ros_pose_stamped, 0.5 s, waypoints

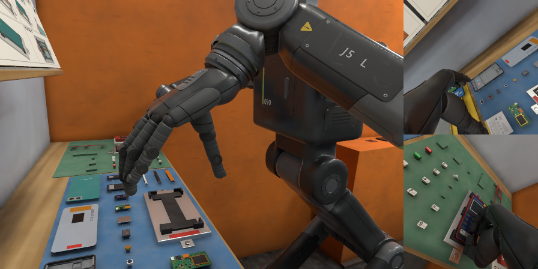R 397 -430 23, -8 -14 -99, 100 -2 -8, 1, tips 17 35 106, 19 58 108, 7 44 72, -10 40 62, -21 39 56. L 431 318 187, 0 0 -100, -100 0 0, 96, tips 15 12 123, 21 -106 124, 4 -106 125, -13 -107 122, -28 -104 102. Base. Camera 503 635 316, -30 -93 -23, -95 30 3
right_pose: {position: {x: 0.3973, y: -0.4296, z: 0.0227}, orientation: {x: 0.711, y: 0.698, z: -0.078, w: 0.022}}
right_gripper: {position: 0.0010}
right_thumb: {thumb_x: 0.0174, thumb_y: 0.0353, thumb_z: 0.1063}
right_index: {index_x: 0.0187, index_y: 0.0584, index_z: 0.1081}
right_middle: {middle_x: 0.0067, middle_y: 0.0441, middle_z: 0.0716}
right_ring: {ring_x: -0.0098, ring_y: 0.0397, ring_z: 0.0616}
right_little: {little_x: -0.0211, little_y: 0.0387, little_z: 0.0562}
left_pose: {position: {x: 0.4312, y: 0.3176, z: 0.1869}, orientation: {x: 0.707, y: -0.707, z: -0.002, w: 0.002}}
left_gripper: {position: 0.0960}
left_thumb: {thumb_x: 0.0150, thumb_y: 0.0120, thumb_z: 0.1231}
left_index: {index_x: 0.0211, index_y: -0.1056, index_z: 0.1242}
left_middle: {middle_x: 0.0040, middle_y: -0.1062, middle_z: 0.1253}
left_ring: {ring_x: -0.0126, ring_y: -0.1069, ring_z: 0.1215}
left_little: {little_x: -0.0282, little_y: -0.1044, little_z: 0.1022}
base: {forward: 0.0000, left: 0.0000, turn_left: 0.000}

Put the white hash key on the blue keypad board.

right_pose: {position: {x: 0.4033, y: -0.3823, z: 0.0402}, orientation: {x: 0.714, y: 0.699, z: -0.026, w: 0.020}}
right_gripper: {position: 0.0034}
right_thumb: {thumb_x: 0.0174, thumb_y: 0.0333, thumb_z: 0.1063}
right_index: {index_x: 0.0177, index_y: 0.0604, index_z: 0.1081}
right_middle: {middle_x: 0.0057, middle_y: 0.0433, middle_z: 0.0745}
right_ring: {ring_x: -0.0098, ring_y: 0.0392, ring_z: 0.0657}
right_little: {little_x: -0.0212, little_y: 0.0388, little_z: 0.0586}
left_pose: {position: {x: 0.4312, y: 0.3177, z: 0.1869}, orientation: {x: 0.707, y: -0.707, z: -0.002, w: 0.002}}
base: {forward: 0.0001, left: 0.0001, turn_left: 0.000}
